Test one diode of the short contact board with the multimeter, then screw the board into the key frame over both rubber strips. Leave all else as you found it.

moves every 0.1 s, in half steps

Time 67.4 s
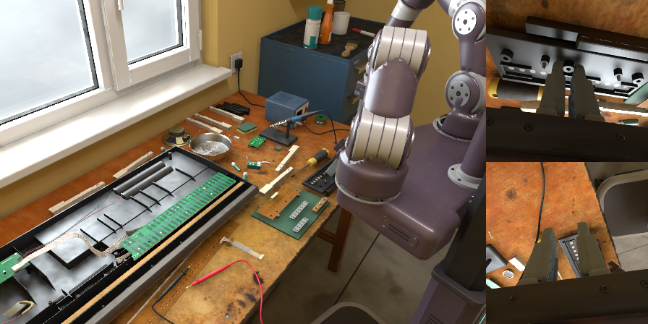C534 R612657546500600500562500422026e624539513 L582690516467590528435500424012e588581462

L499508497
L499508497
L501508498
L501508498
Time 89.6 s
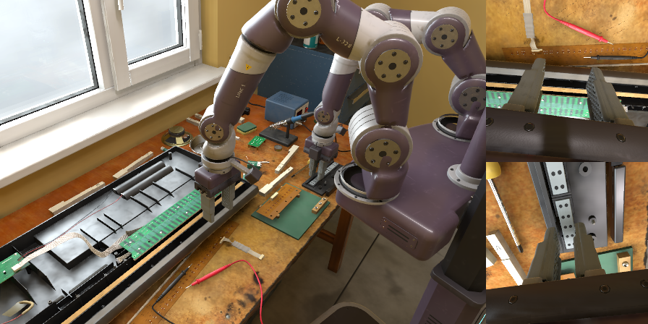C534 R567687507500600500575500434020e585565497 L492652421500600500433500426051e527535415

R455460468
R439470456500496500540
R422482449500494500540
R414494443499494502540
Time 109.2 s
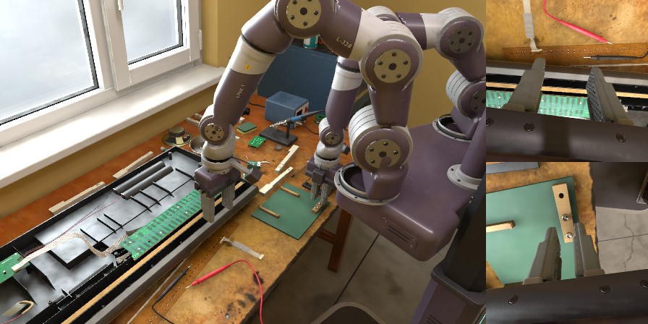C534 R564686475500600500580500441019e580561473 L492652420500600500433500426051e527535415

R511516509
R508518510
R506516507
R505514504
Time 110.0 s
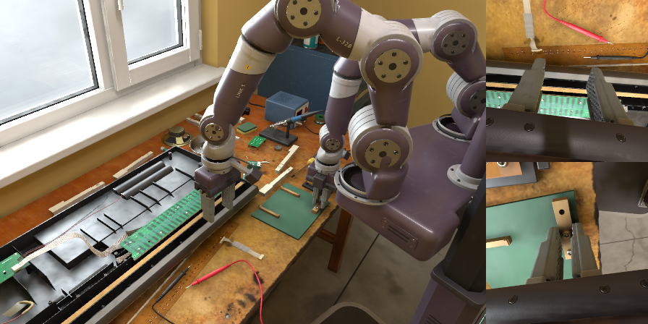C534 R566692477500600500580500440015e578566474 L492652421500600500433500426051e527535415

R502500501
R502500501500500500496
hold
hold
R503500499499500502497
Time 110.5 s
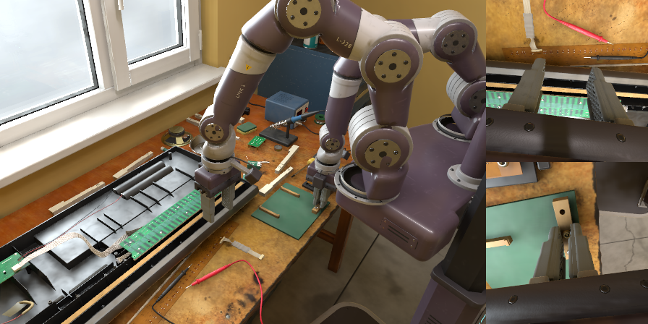C534 R566692477500600500580500440011e578566475 L492652420500600500433500426051e527535415

hold
R503500499500500500497
hold
hold
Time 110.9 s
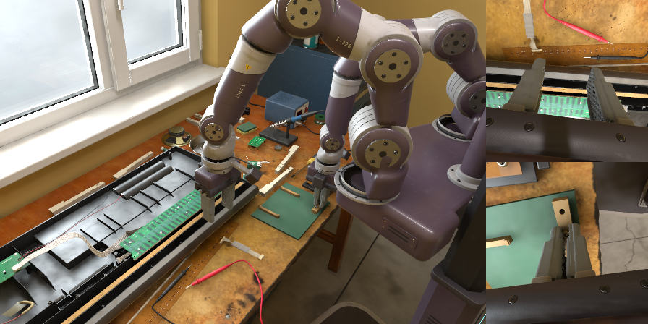C534 R566692477500600500580500440008e578566474 L492652421500600500433500426051e527535415

R502498501
R502496501
R502492501
R503488499
R503484499
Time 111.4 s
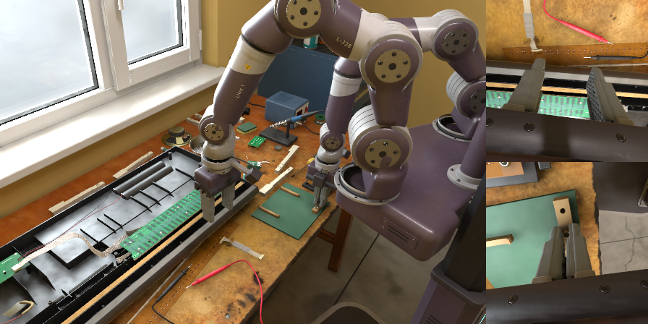C534 R566691477500600500580500440008e579565475 L492652421500600500433500426051e527535415

R503480499
R503480499
R502484501
R500490500
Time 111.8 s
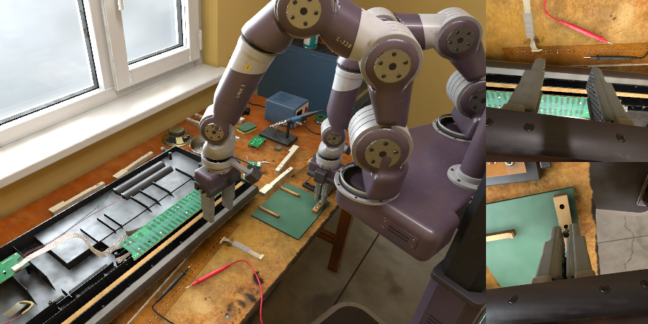C534 R566687477500600500580500440008e580562474 L492652421500600500433500426051e527535415

hold
R503498499
hold
hold
R508494510
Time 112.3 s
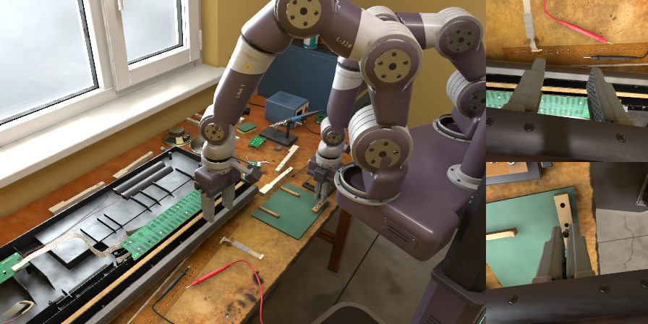C534 R566687477500600500580500440008e580561474 L492652421500600500433500426051e527535415

R514488526500502500500
R527484552500504500500
R536484574500506500500
R543488588500506500500
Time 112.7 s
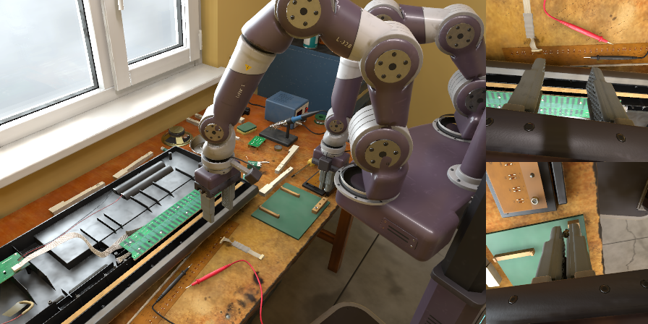C534 R571684489500600500578500438008e584558482 L492652421500600500433500426051e527535415

R543494593502506501500
R544502591502508501500e537504572
R542506585500506500500e539510569 Le503502499
R535510571500504500500
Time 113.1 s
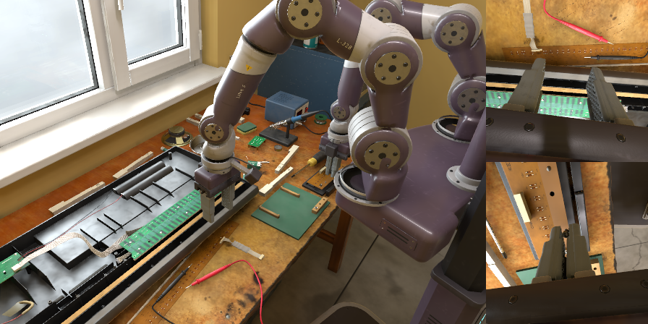C534 R580684507500600499576500435008e591559498 L492652421500600500433500426051e528536415

R526512554
R517514530
R509512513
R505510504
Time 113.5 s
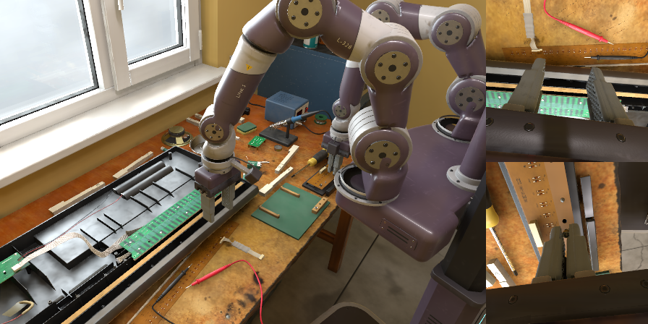C534 R582687513500600500575500434008e594561504 L492652421500600500433500426051e528535415

R502508501
R502504501
R502502501500502500500
hold
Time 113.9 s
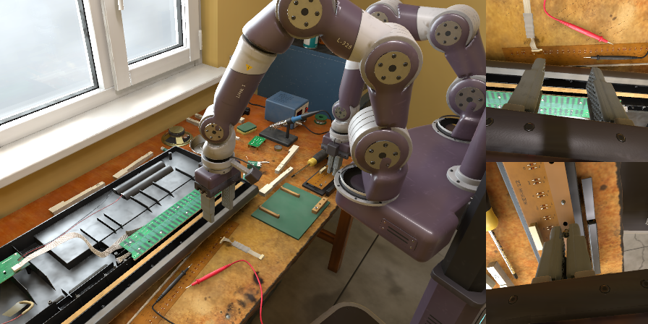C534 R582689513500600500575500434008e593563504 L492652421500600500433500426051e528535415

hold
hold
R505498503
R508500506
R506502505
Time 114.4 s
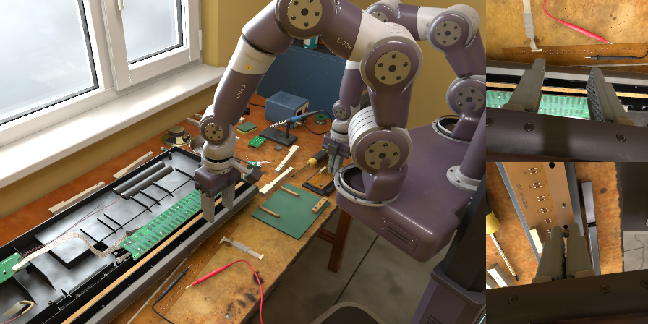C534 R583689514500600500575500434008e594563505 L492652421500600500433500426051e528535415

R505504503
R504506502
R502506501
R502504501
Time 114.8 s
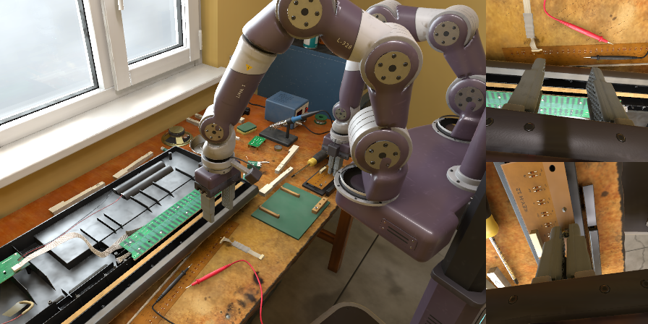C534 R583690514500600500575500434008e593564506 L492652421500600500433500426051e528535415

R504502502
R502500501
R500500500
R499500497
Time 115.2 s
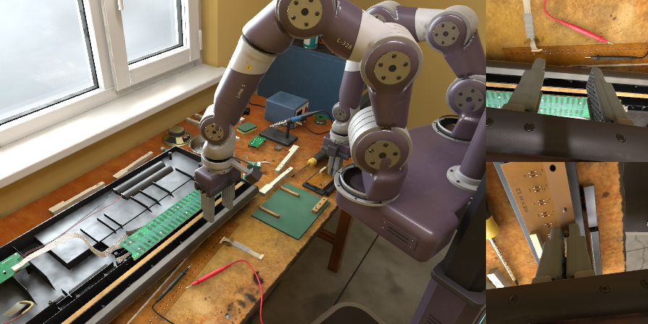C534 R583691514500600500575500434008e593564506 L492652421500600500433500426051e528535415

hold
R502500496
R503500497
R505500498
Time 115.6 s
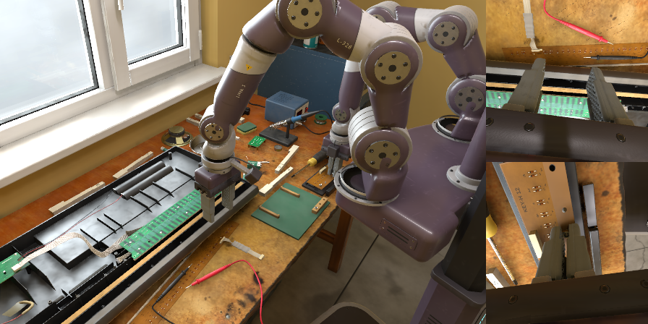C534 R583691514500600500575500434008e593565505 L492652421500600500433500426051e528535415

hold
R504500502
R502502501
R500502500
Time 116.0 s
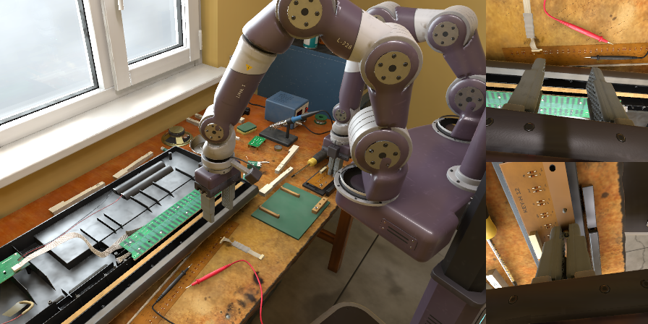C534 R584691514500600500575500434008e593565506 L492652421500600500433500426051e528535415

hold
hold
R502500501500500500509
hold
hold
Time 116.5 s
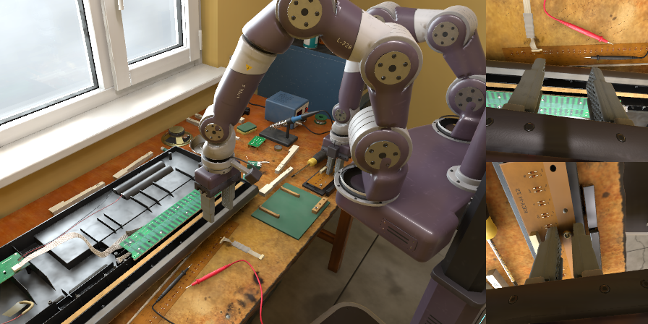C534 R583691514500600500575500433017e593565506 L492652421500600500433500426051e528535415

hold
hold
R501494498
R501488498
R496478489
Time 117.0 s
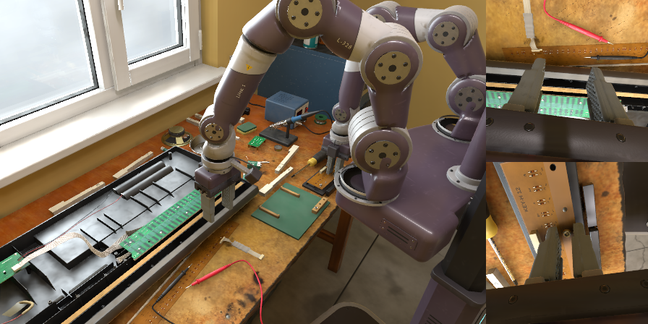C534 R583690514500600500575500433017e593564505 L492652421500600500433500426051e528535415

R491468476502498501500
R478466452500496500500
R465472429500496500503
R458484415500496500500
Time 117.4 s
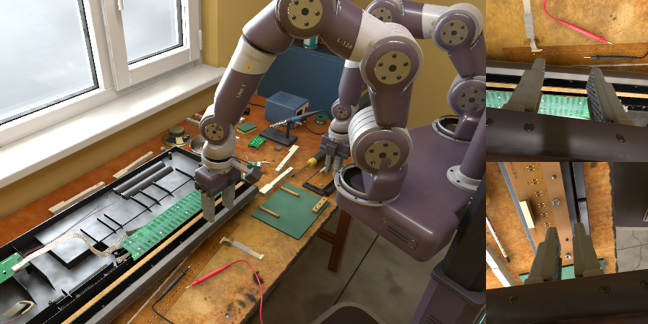C534 R579684505500600500576500435020e591558497 L492652421500600500433500426051e528535415

R455494411500494500500
R457498412498494499500
R458500410497494501500
R459500413499496502500
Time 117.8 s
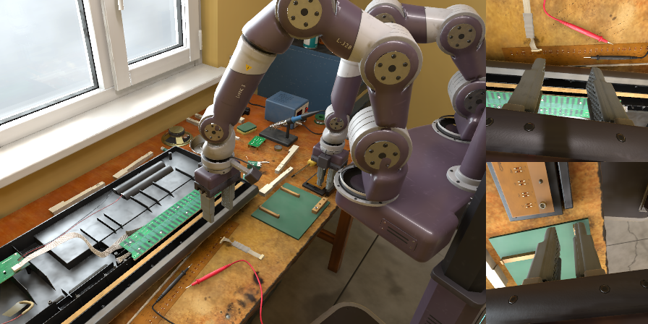C534 R569683487500600501579500438020e584558482 L492652421500600500433500426051e528535415

R459502417499496502500
R465502429
R474504442497498501500
R484506462
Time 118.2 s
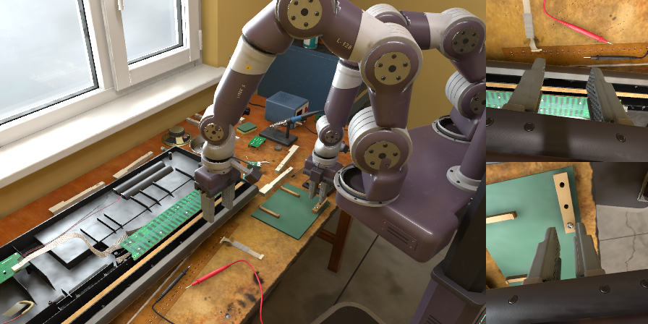C534 R561684472500600501580501440020e581559470 L492652420500600500433500426051e528535415

R492506479
R495506491
R499504497
hold
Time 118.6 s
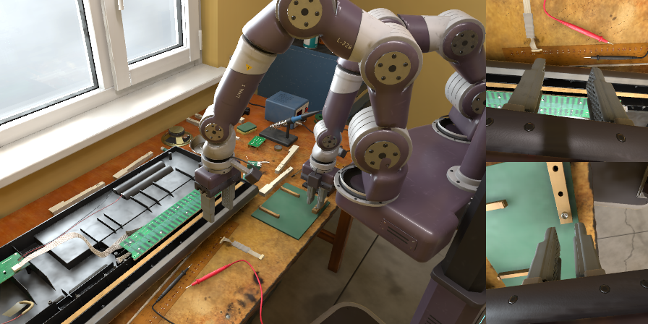C534 R560685469500600500580500440020e580561468 L492652421500600500433500426051e528535415

R503502499
hold
hold
R502498501
hold
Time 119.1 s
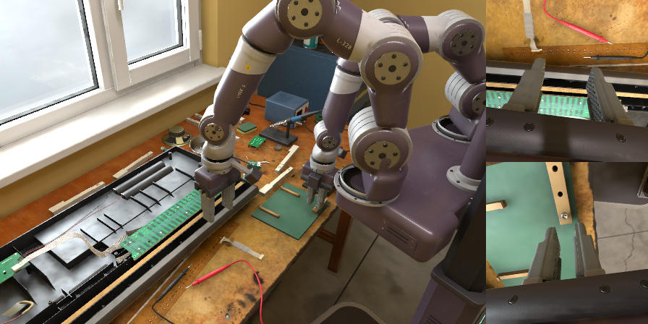C534 R560686469500600500580500440020e580561468 L492652420500600500433500426051e528535415

R502498501500498500496
R504500502
R505504503500500500500
R508510506500502500500
